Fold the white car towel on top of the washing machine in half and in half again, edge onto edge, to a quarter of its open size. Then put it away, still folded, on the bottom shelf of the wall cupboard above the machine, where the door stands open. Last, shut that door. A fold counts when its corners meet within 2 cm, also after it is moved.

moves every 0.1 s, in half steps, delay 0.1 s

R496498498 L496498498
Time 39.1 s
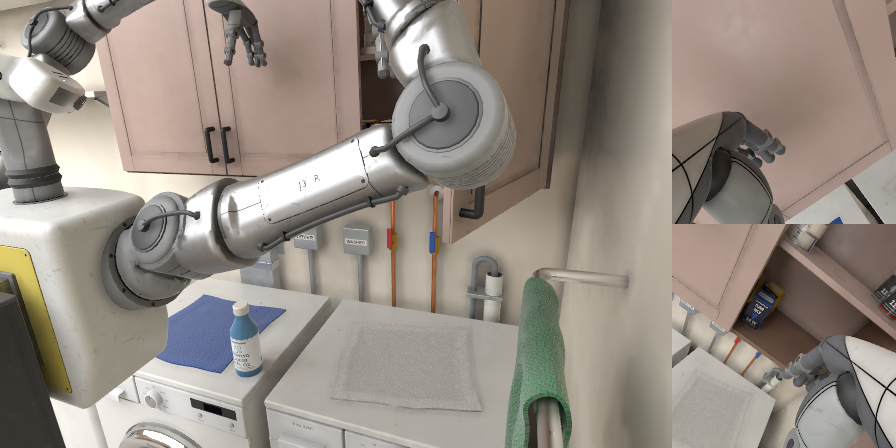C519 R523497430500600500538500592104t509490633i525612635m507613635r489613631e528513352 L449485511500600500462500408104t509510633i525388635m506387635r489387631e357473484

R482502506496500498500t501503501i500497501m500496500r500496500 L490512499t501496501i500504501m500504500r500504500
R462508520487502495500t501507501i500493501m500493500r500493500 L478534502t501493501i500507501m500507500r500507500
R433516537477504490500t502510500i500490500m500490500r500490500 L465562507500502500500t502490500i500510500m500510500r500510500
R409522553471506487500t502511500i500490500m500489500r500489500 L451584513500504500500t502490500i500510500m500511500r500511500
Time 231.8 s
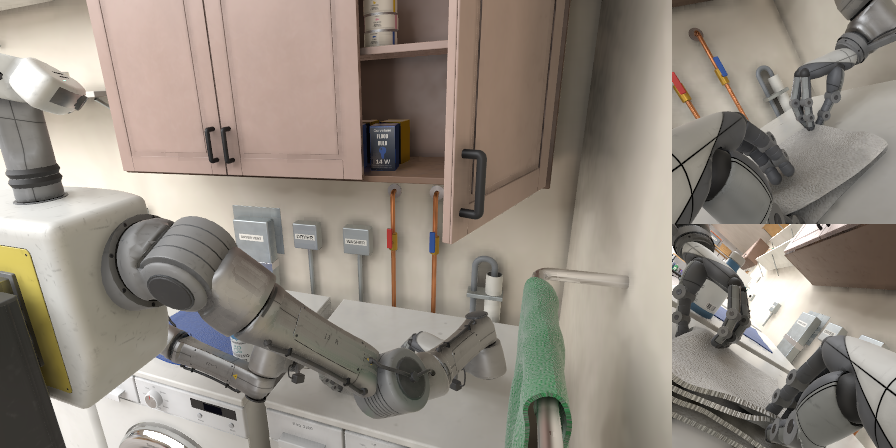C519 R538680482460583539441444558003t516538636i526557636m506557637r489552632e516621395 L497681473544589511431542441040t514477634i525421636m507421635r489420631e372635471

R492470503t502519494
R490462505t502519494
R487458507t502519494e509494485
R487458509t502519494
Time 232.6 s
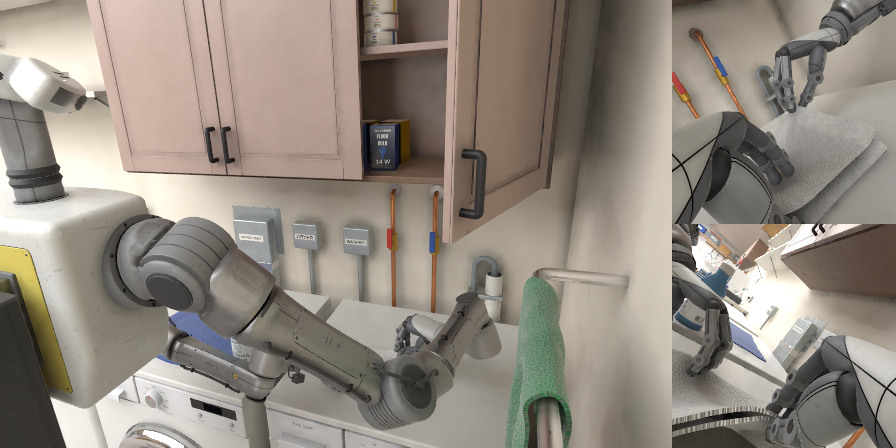C519 R535668485460583539441444558003t516538636i526557636m506557637r489552632e518621388 L497681473544589511431542441040t514477634i525421636m507421635r489420631e372635471

R496496500t502519494
Rt502519494
Rt502519494
Rt502519494
R500500498t502519494 Lt500502501
R504508500t502519494
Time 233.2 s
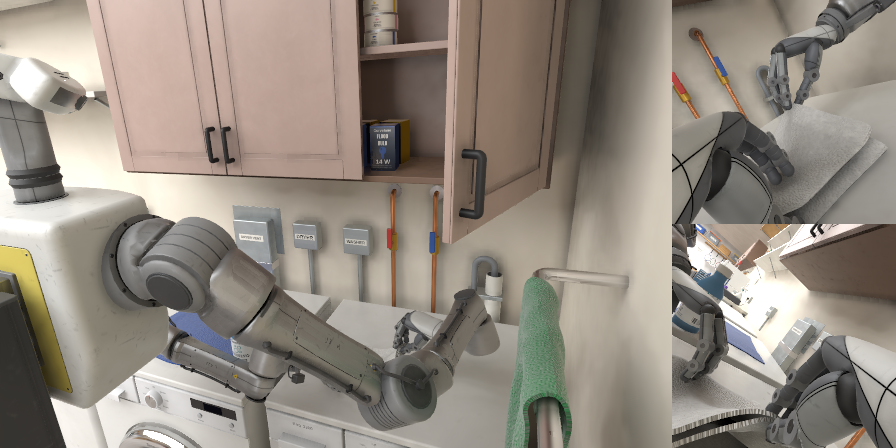C519 R534666485460583539441444558003t516538636i526557636m506557637r489552632e518621388 L497681473544589511431542441040t514477634i525421636m507421635r489420631e372635471

R510518501t502519494
R514528499t502519494
R516532496t502519494
R512536495t502519494
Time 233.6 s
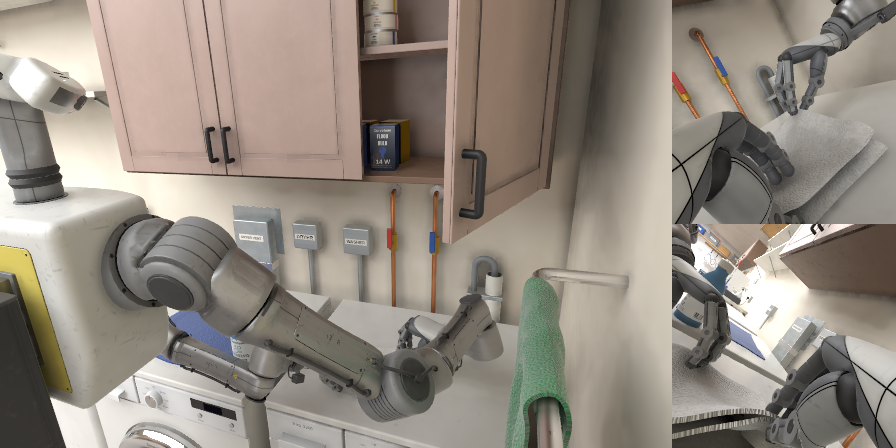C519 R537671485460583539441444558003t516538636i526557636m506557637r489552632e518620392 L497681473544589511431542441040t514477634i525421636m507421635r489420631e372635471

R510534495t502519494
R505530493t502519494
R505522493t502519494
R502514496t502519494
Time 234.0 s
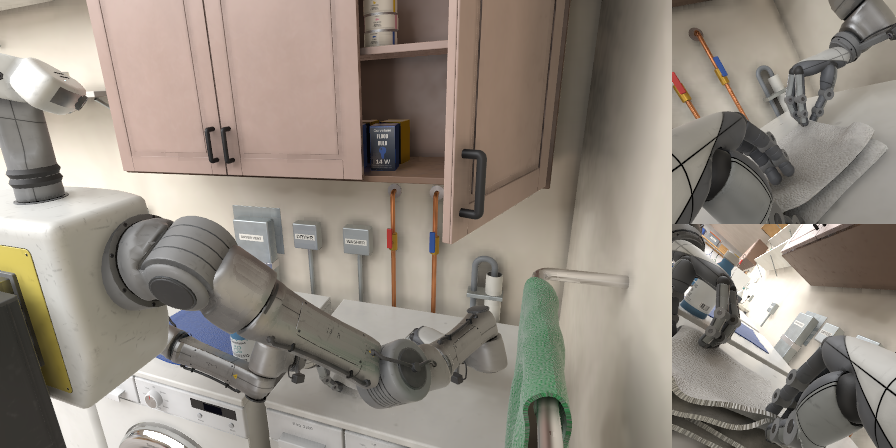C519 R539678484460583539441444558003t516538636i526557636m506557637r489552632e518619398 L497681473544589511431542441040t514477634i525421636m507421635r489420631e372635471

R500506498t502519494
R498500498t502519494
Rt502519494
Rt502519494
Rt502519494
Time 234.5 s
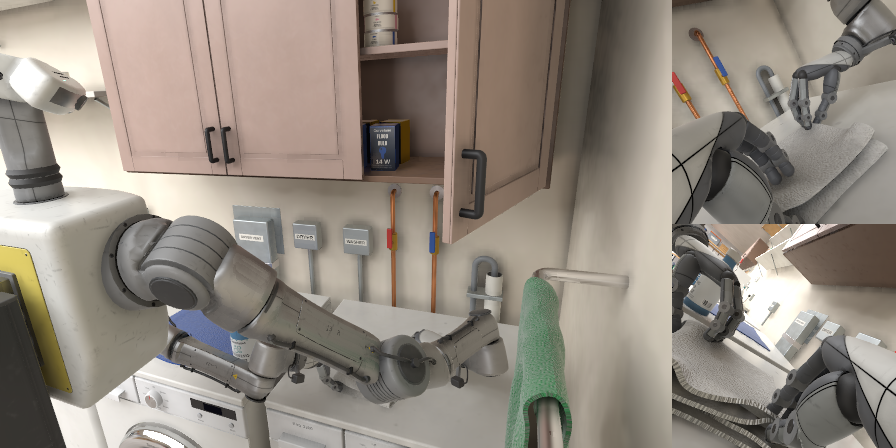C519 R540680484460583539441444558003t516538636i526557636m506557636r489552631e518619400 L497681473544589511431542441040t514477634i525421636m507421635r489420631e372635471

Rt502518494
R496496498t501509497i499500499m500502499r500507501
Rt499495498i500517501m501513499r500519502
R498494498t498486498i500521499m500523500r500523501
R500492498t497483499i499522500m500519499r500515499 Lt500503500
R500490496t498488500i499510499r500508498
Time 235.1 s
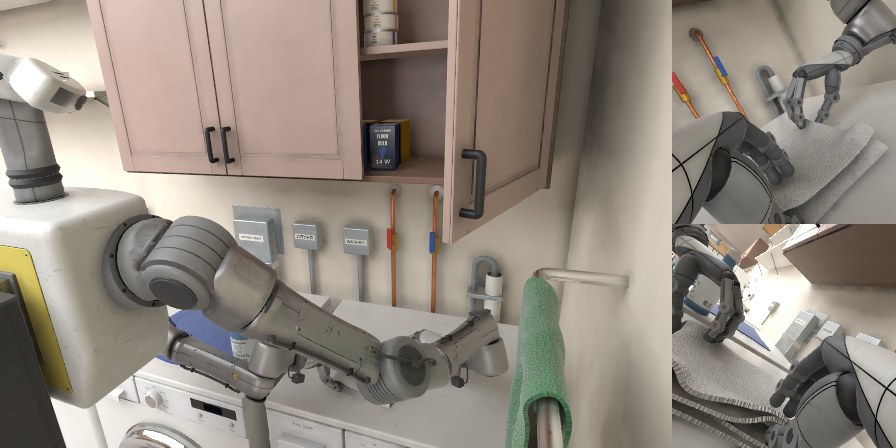C519 R540680484460583539441444558026t515531634i526573636m507573636r489571633e518619400 L497681473544589511431542441040t514477634i525421636m507421635r489420631e372635471

R501488494r500506499
R503486492i500499499
R507482491498500498500
R509478489493502493500m500499500
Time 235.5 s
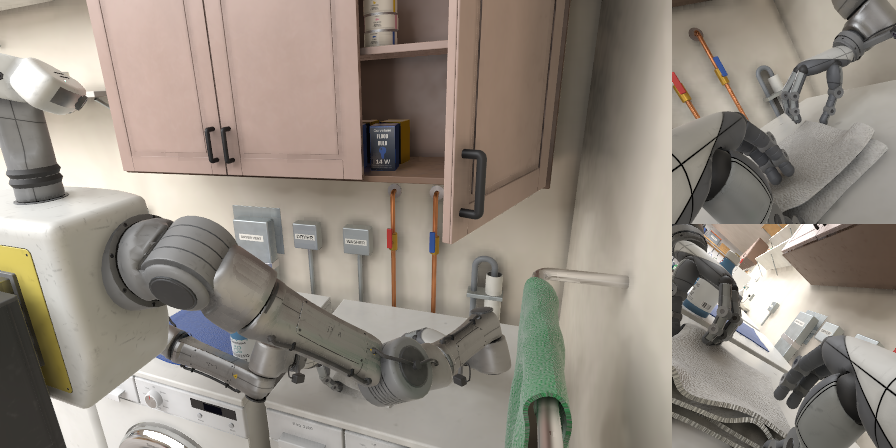C519 R541678483460583539441444558041t514522634i525579635m506579635r489578631e518619398 L497681473544589511431542441040t514477634i525421636m507421635r489420631e372635471

R511472489487504487500
R511470493480506482500
R512470503478506480500
R509474511478506478500
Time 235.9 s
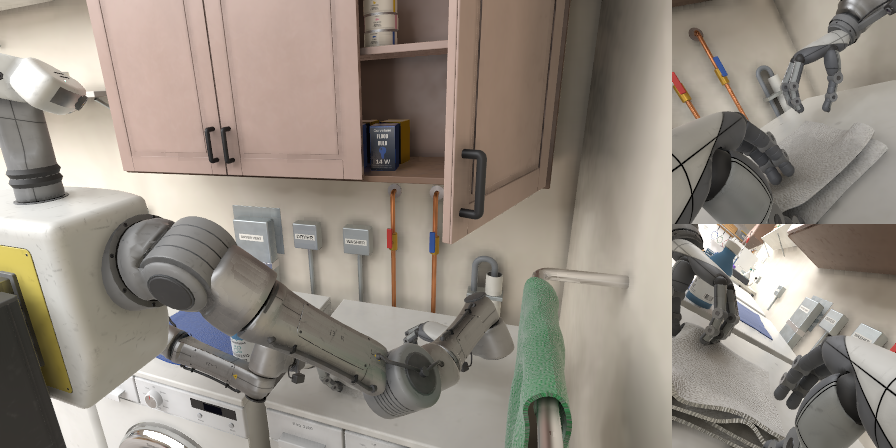C519 R545673481470590531438457565040t514522634i525579635m506578635r489579631e520618391 L497681473544589511431542441040t514477634i525421636m507421635r489420631e372635471

R510478517478508478500
R510480517478508478500e518474504
R509480515478506480500
R507480513482506482500
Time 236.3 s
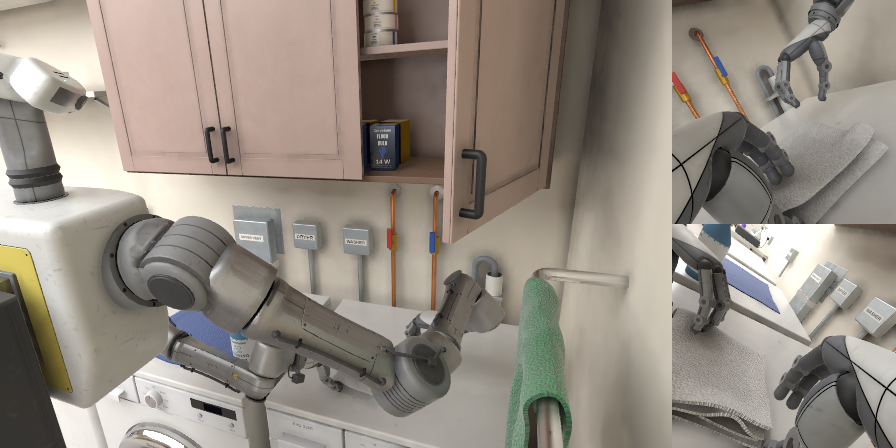C519 R548670484485598516436478574040t514522634i525579635m506578635r489579631e523614390 L497681473544589511431542441040t514477634i525421636m507421635r489420631e372635471

R503486510487504485500
R500490504493502493500 Lt500502500
hold
hold
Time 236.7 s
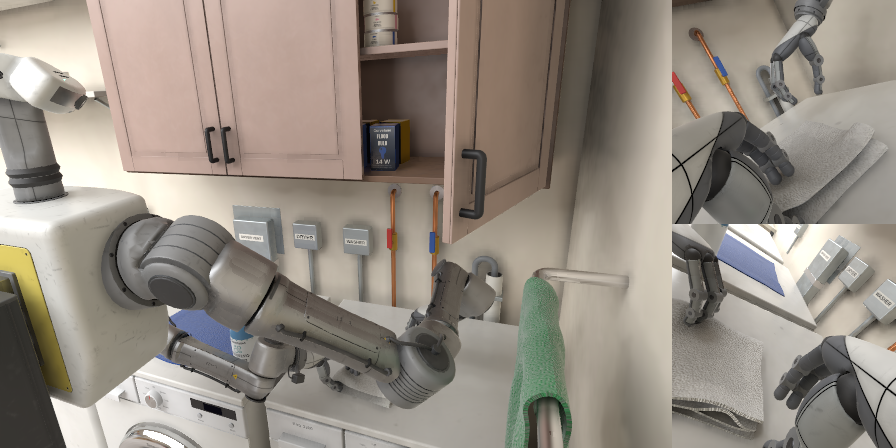C519 R549668486493599508437489577040t514522634i525579635m506578635r489579631e525611391 L497681473544589511431542441040t514477634i525421636m507421635r489420631e372635471

hold
R494496501498508500500t500498500i500502501m500503501r500503500 L489486489t500500501r500501500
R492496503498518498500t499495500i500506501m500506501r500506500 L480470482t500495500i499504499m500501500r500504500
R488494503498526498500t499491500i500509500m500509500r500509500 L475452488500502502500t501488498i499508498m500503499r500506500e487492527
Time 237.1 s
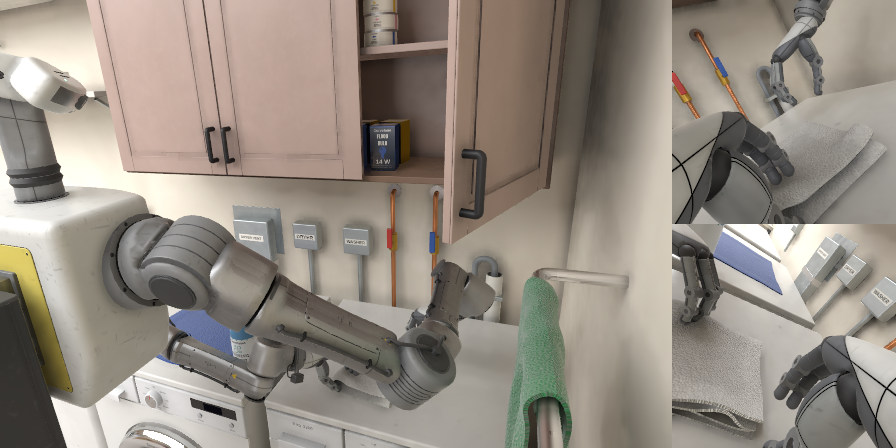C519 R549668486493599508439490579042t514522634i525580636m506580635r489580631e525611390 L496680472544589511431541441041t514478634i525421636m507421635r489421631e371635471

R486492501500532498500t498489500i500510500m500511500r500511500 L474442504501504506500t500500499i500499500m500501500r500499500e490480545
R486490503500536500500t498489500i500511500m500511500r500511500 L475438514501506508500t499504501i500497501r500497500e491472551
R486492505498538500500t498489500i500511500m500511500r500511500 L474440521501506510500t499507501e489470551
R484492506498538498500t498489500i500511500m500511500r500511500 L472444525501508510500i500499500r500499500e489466553
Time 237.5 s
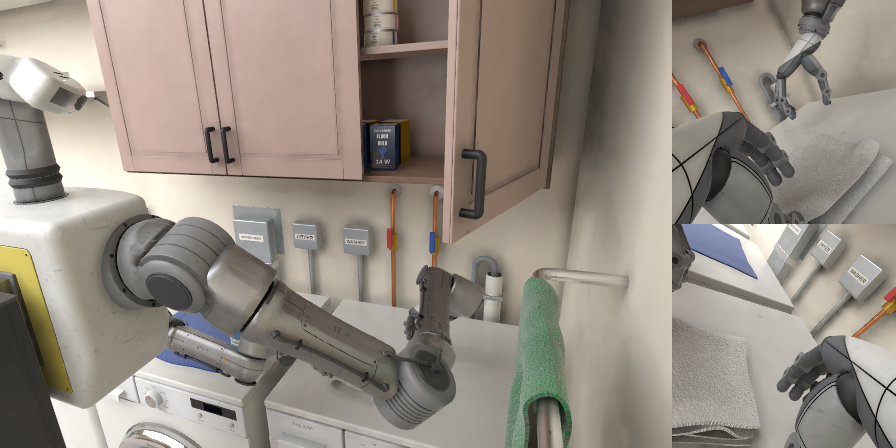C519 R547666487496600508459491591067t512509634i525593636m506593636r488593632e524614384 L491669472541591510428539443037t514476634i525422635m507422635r489421632e368632478

R484492506500538498500t498489499i500511499m500511499r500511500 L470450527501508512500e489462555
R484492504500538498500m500508500 L469452529501508512500
R484494504500538500500i500504500 L469452529501508512500
R482496500498538500500 L469450529501510512500
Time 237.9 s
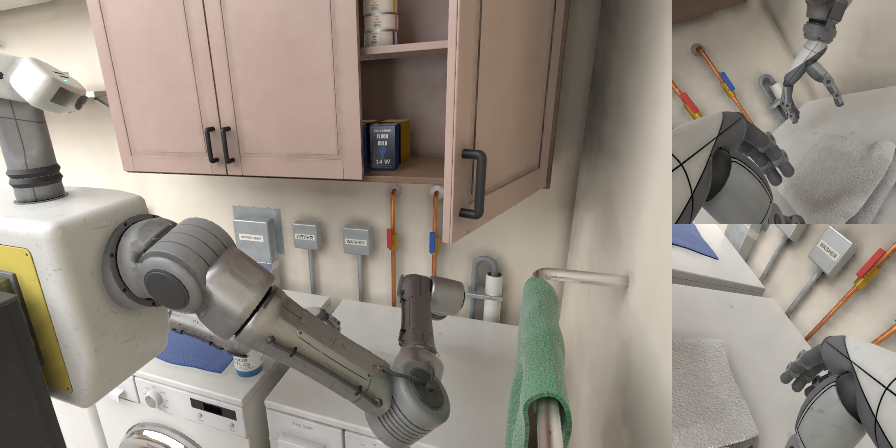C519 R545665488499600507485493599091t510498634i525605635m506605635r488605632e520618379 L485659478534594508422533447039t514477634i525422635m507422635r489421632e365625489

R479498492498538498500 L469446529501510512500
R474502482498536498500 L469442529501508512500e491442555
R471506475498536500500 L470440527501506512500e493438555
R471508471498538500500 L471436529501506512500
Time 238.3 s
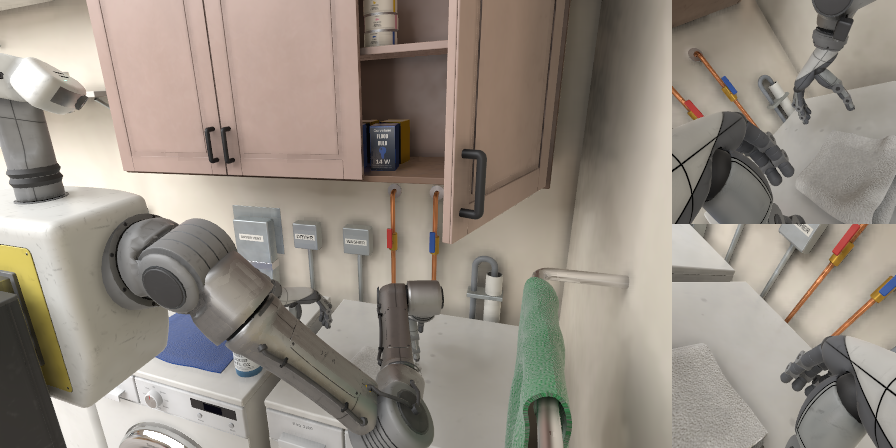C519 R541665486500600506511494599093t510497633i525606636m506606636r488606632e514625375 L479648484527596507416527453039t514477634i525422635m507422635r489421632e361616499

R471510469498538500500 L471434529499508512500
R471510469498538500500 L469434529499508510500
R469512469496536500500 L469436529501508510500
R469510469496536500500 L470436527501508510500
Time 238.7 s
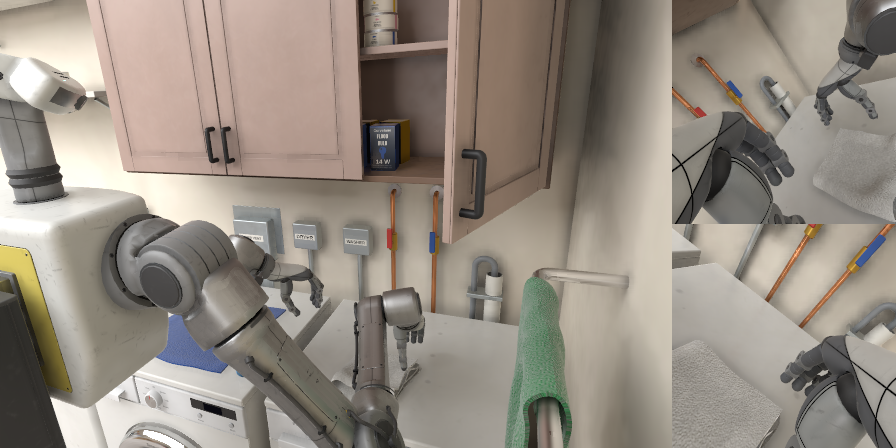C519 R536668480501600505538495592093t510497633i525606636m506606636r488606632e504634371 L473635490520598506412520457039t514477634i525422635m507422635r489421632e359603509

R473510468496534500500 L472440525501506510500e490432537
R477508474498528500500 L476452520501506510500
R482506484498520500500 L483464514
R489502491 L491480507500502504500
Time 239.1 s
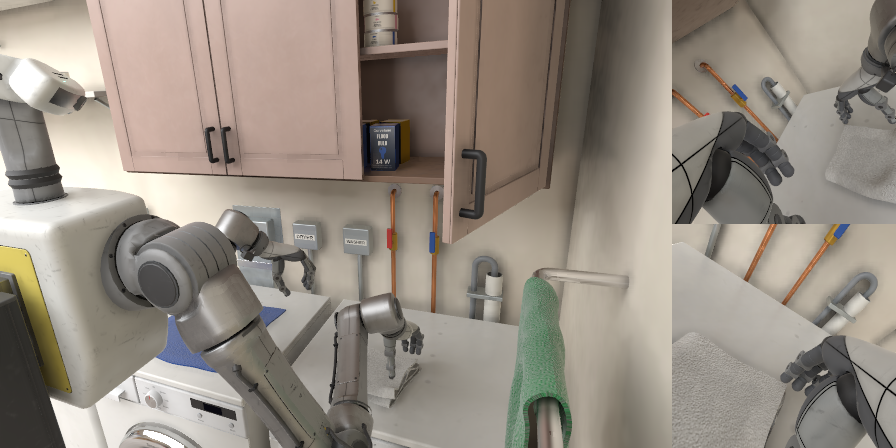C519 R531670474501600503557497582093t510497633i525606636m506606636r488606632e493641369 L468625495514599506409515462039t514477634i525422635m507422635r489421632e356591516

hold
hold
hold
hold
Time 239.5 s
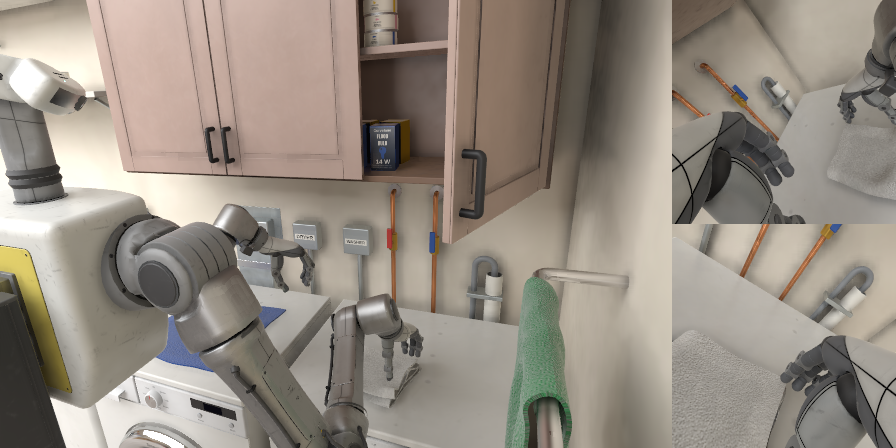C519 R531670473501600502559498580093t510497633i525606636m506606636r488606632e491642369 L467623496513599506409514462039t514477634i525422635m507422635r489421632e356588517

hold
R494504497506494495500
R491514493511488491500
R491520489513486491500
R491522489511486493500
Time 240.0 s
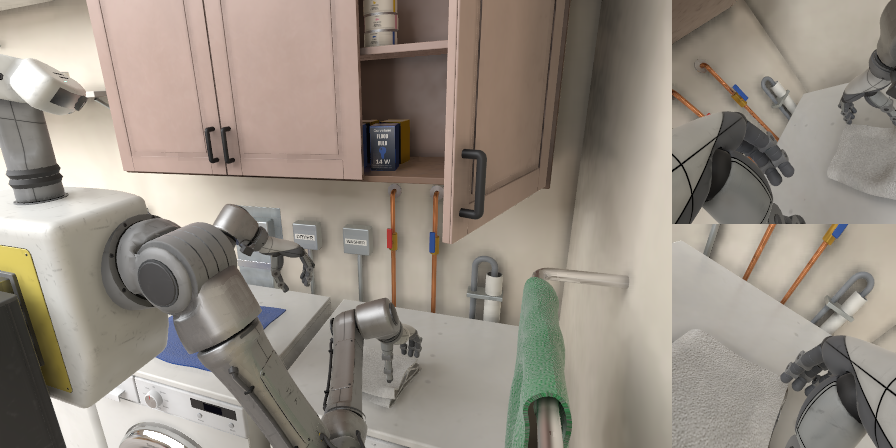C519 R530672473504600506556493583093t510497633i525606636m506606636r488606632e490642366 L467623496513599506409514462039t514477634i525422635m507422635r489421632e356588517

R493524491508492495500
R493524491
R495522492498500500500
R495520494494500503500
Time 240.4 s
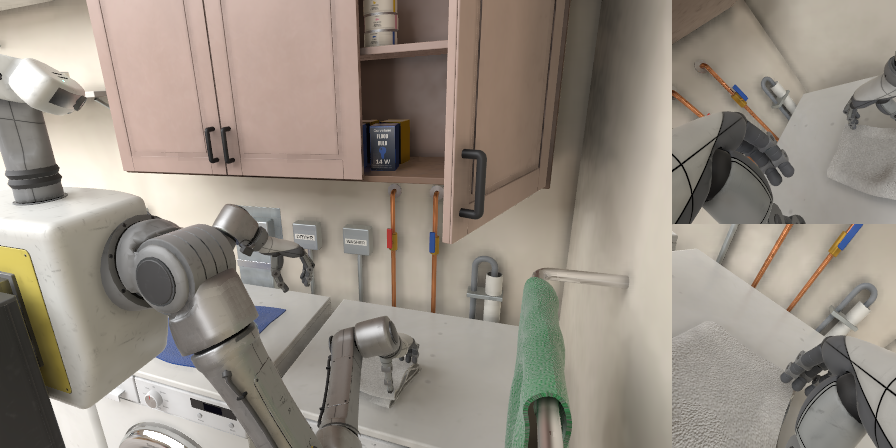C519 R529677471507599511551487585093t510497633i525606636m506606636r488606632e487642361 L467623496513599506409514462039t514477634i525422635m507422635r489421632e356588517

R498516496490500505500
R498512498489500507500
R498506500489500507500
R498504500490500505500
